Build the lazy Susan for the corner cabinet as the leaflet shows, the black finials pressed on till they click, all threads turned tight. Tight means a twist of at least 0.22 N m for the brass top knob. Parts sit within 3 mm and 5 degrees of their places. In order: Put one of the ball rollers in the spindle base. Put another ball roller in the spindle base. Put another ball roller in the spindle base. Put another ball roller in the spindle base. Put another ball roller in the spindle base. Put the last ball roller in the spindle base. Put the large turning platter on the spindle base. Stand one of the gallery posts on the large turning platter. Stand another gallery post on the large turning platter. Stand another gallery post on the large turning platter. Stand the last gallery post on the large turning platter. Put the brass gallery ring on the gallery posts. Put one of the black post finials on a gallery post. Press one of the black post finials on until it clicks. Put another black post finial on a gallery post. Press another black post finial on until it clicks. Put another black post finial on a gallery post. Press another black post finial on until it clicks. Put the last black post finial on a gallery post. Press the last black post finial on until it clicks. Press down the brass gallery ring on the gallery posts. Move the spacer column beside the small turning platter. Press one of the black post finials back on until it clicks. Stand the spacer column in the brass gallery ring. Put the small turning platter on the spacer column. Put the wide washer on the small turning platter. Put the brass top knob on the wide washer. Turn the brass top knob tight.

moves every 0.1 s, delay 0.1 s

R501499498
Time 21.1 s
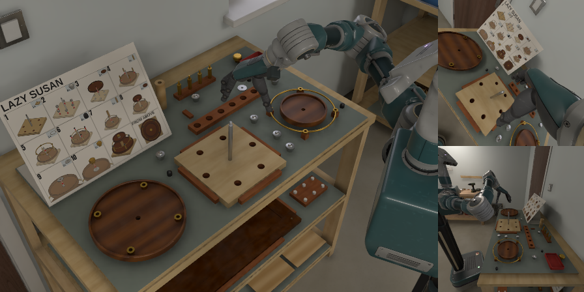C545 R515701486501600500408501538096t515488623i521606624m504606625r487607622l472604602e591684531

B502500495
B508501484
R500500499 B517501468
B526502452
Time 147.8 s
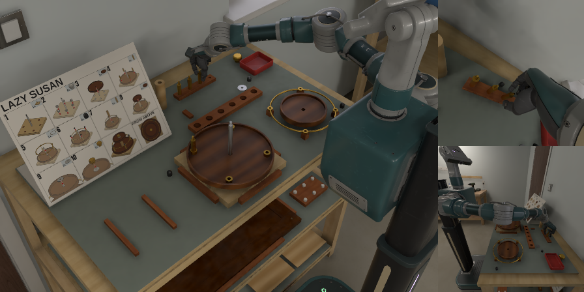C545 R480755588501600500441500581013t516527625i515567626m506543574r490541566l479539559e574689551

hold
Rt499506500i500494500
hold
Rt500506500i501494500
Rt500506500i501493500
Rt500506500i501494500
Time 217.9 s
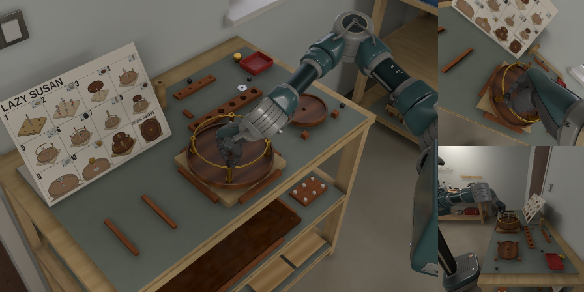C545 R505736470502600496432504573003t516534624i516560626m507544565r490542559l479541553e578670512

R501504499
hold
hold
hold
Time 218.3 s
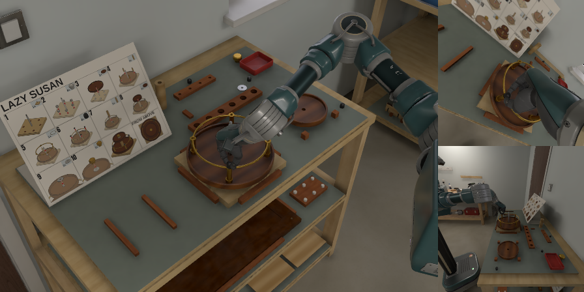C545 R505738470502600496432504573003t516534624i516560626m507544565r490542559l479541553e578671512

hold
Rt500503499i500497499
Rt500501500i500499500
Rt500499500i500501500
Rt500498500i500502500
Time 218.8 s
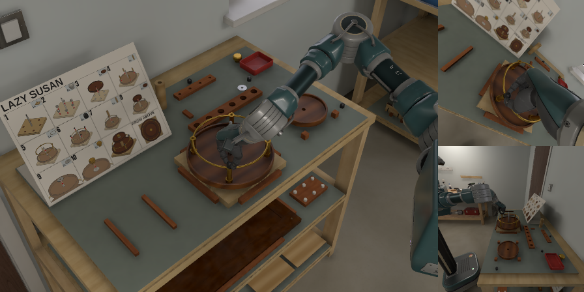C545 R505738470502600496432504573004t516533624i515560626m507544565r490542559l479541553e578671512

Rt500498500i500502500
Rt500497500i499503500
Rt500497500i499505500m500500501r500500501l500500501
Ri500503500m500499503r500500503l500499503
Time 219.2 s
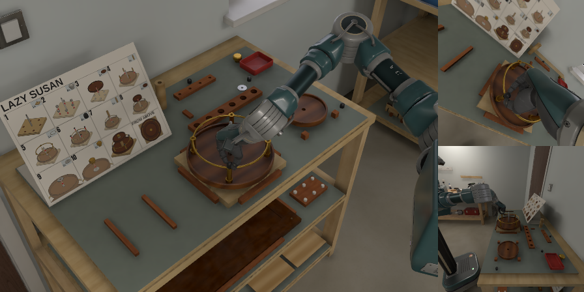C545 R505738470502600496432504573007t515531624i515562626m507544566r490542559l479541553e578671512

Rm500498504r500500504l500499504
Rm500498504l500499504
R500497498m500499503r500500502l501499503
R500491497502500500500r500500502l500500502e498493497
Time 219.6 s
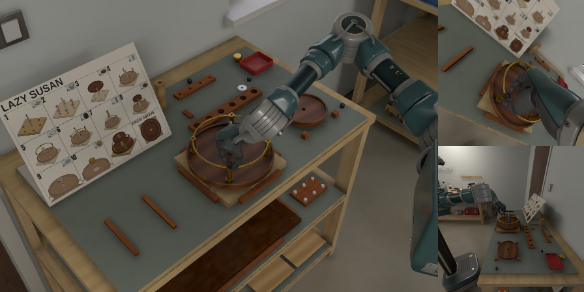C545 R505738470502600496432504573010t515529624i515566626m507542569r490542562l478540557e578671512

R500487497503500501500m500500502e498490496
R501487497504500501500r500500502l500500501
R501491498m499501502r500499501
hold
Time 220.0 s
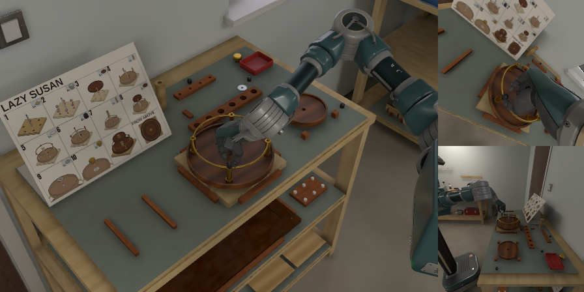C545 R505735470501600499432502573010t515529624i515566626m507542571r490542564l478539559e577668511

Rr500499501
Rm500501501
Rm500501501
Rm500501501
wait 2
Rt500505500i500493499
hold
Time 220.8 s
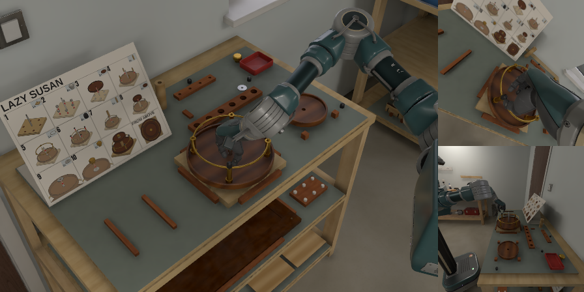C545 R505733470501600500432500573011t515529624i516566626m506543574r490540566l479539559e577667511

Ri500493500
Rt500504500i501495500
Rt500504500i501495500
Rt500504500i501494500
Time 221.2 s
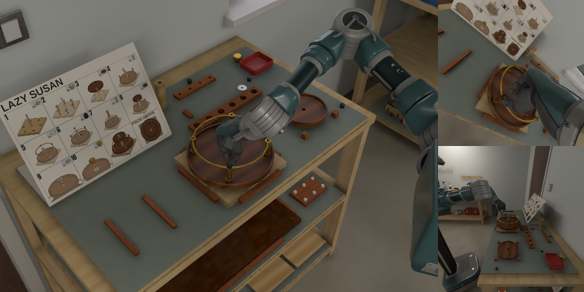C545 R505733470501600500432500573003t515533624i516559626m506543574r490540566l479539559e577667511

Rt499504500i500495500
Rt499504500
R501502498t500504500i500497499
R502507498t500505500
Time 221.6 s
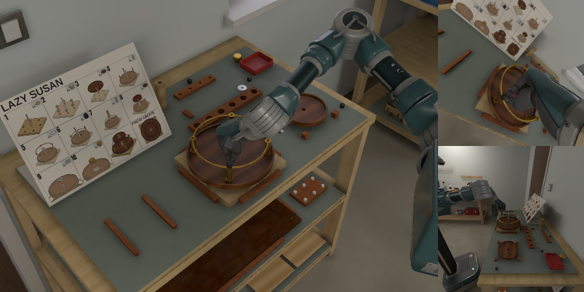C545 R505733470501600500432500573000t515538624i516552626m506543574r490540566l479539559e577667511

R502512498501499500500t501507498i501492498
R501513499t501508497i502490497m500500497r500500497l501500497
R502513499t501507497
R503512500m500500497r500500497
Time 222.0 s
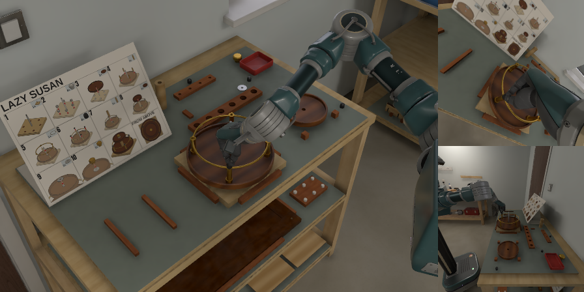C545 R505735470500600501431499572000t515540625i517550625m506544573r490540565l479539559e576668511

Rm500500498l500501499
R503511497
hold
R501511497
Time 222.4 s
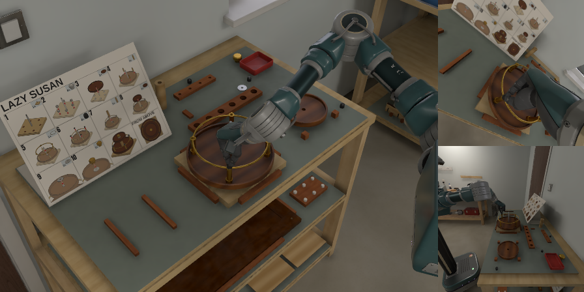C545 R505736470499600502431499573000t515538625i517549625m506544570r490540562l479540556e577669511

hold
R501511499
R502511500
R503511499
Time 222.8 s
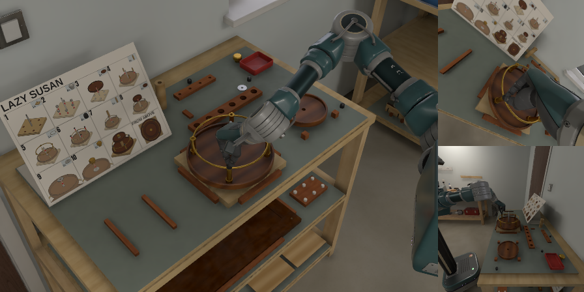C545 R504736470500600502431499573000t515538625i517549625m506544570r490540562l479540556e576669511

hold
R503511498
hold
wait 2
R503502498t500507498i500496499m500500501
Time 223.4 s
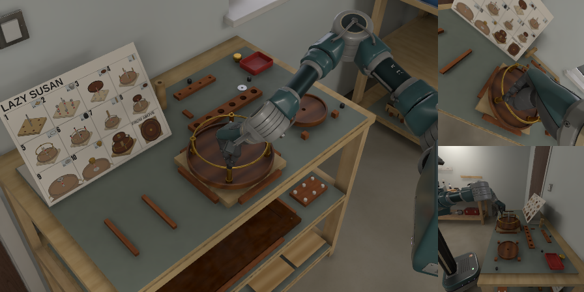C545 R504736470500600502431499573000t515538625i518548625m506544570r490540562l479540556e576669511

R503494498t500500499i499505501m500500502r500500502l500500501
R502493498t500491500i498516502m500500504l500500502
Rt500488500i498518501
Ri498517500r500500502l500500502
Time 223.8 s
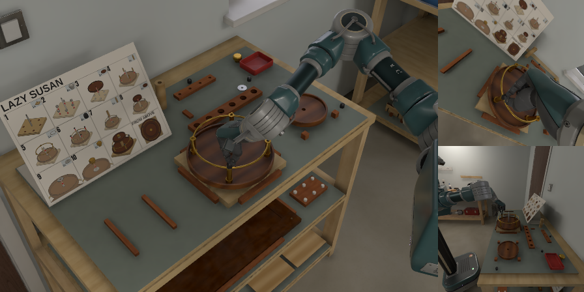C545 R505734470501600501431500572000t515534624i516554626m506543573r490540564l479540558e577668511

R501497499
R500487499l500499501
R501474500i500501500
R502462506500501500500
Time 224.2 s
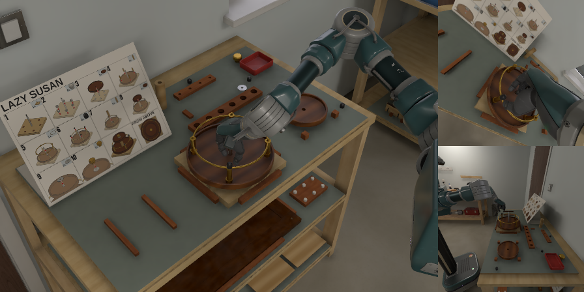C545 R505730470501600501431500572014t515526625i515567625m506544574r490540566l478539559e577667511

R504457514
R506467529500502500500
R508483542500503501500e531500515
R508498550500503500500
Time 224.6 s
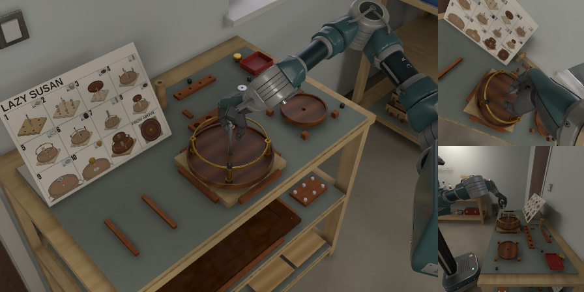C545 R506716479501600501433500574014t515526625i515567626m506544574r490540566l478539559e584662513

R508506551501503500500
R509511551501503500500
R509511551501503501500
R509511550500503501500
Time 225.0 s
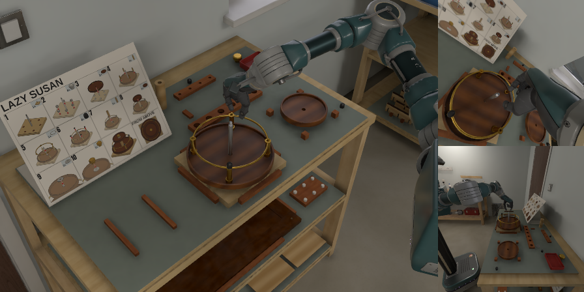C545 R509719501501600501436500577014t515526625i515567626m506544574r490540566l478539559e597667520

R509511550500503500500
R509511551501503500500
R509511551501504500500e520509505
R509511550500504501500e515507503
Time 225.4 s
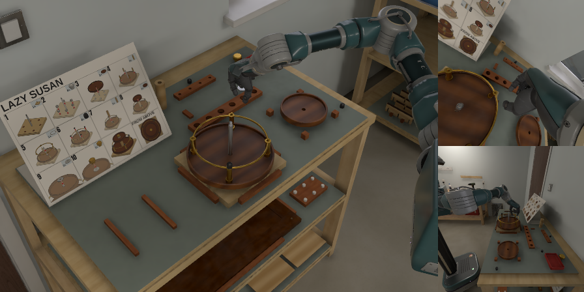C545 R512723520501600501439500579014t515526625i515567626m506544574r490540566l478539559e607673524

R509510550500503501500
R510511550501503500500
R509510550501503500500
R509510550500503501500
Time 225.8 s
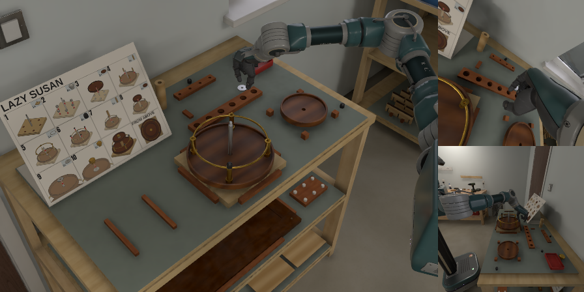C545 R515729545501600500443500582015t515526625i515567626m506544574r490540566l478539559e613676526

R509510550500503501500
R510511551501504500500
R509511550501504500500
R509511550501503501500e489501499
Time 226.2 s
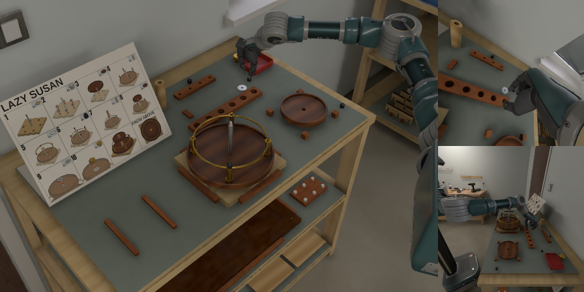C545 R518733567501600500447501585015t515526625i515567626m506544574r490540566l478539559e613679526

R509511549501503501500e484504499
R509515547501503500500e478508498
R508524543501503500500e473513497
R505532533
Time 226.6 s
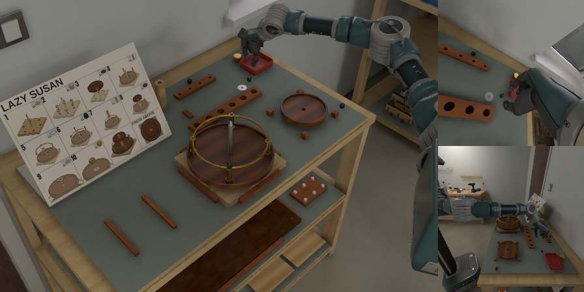C545 R521739586501600500450501587014t515526625i515567626m506544574r490540566l478539559e607681525

R504538521501502501500
R503535509
R501526501
R500513497
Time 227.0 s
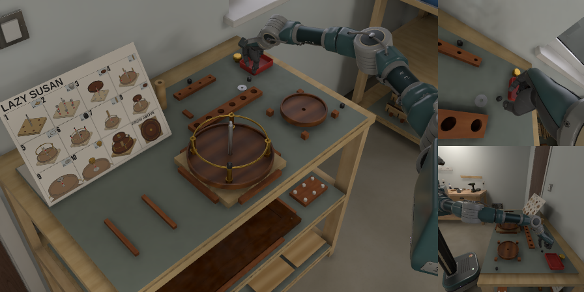C545 R523755597500600500453500588014t515526625i515567626m506544574r490540566l478539559e599688524

R501504497500500500500
hold
hold
hold
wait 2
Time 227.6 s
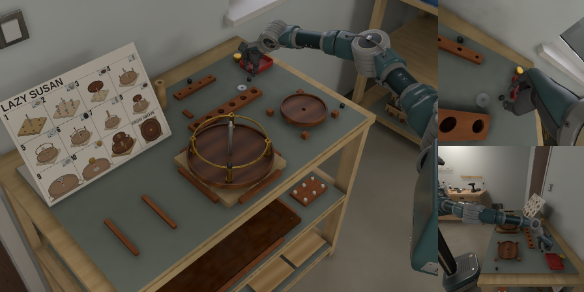C545 R523757597500600500453500588014t515526625i515567626m506544574r490540566l478539559e598690524

R501498497
hold
R501498497
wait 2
R500506496
R499514495500500499500
